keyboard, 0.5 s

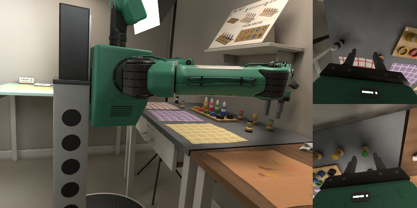R 563 159 923, -1 100 0, 33 0 -95, 52. L 222 138 1440, 0 100 -1, 33 -1 -95, 53. Base. Camera 1040, 1 17 99, 100 -8 0

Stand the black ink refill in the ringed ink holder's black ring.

L> a33 f3 w79 z3
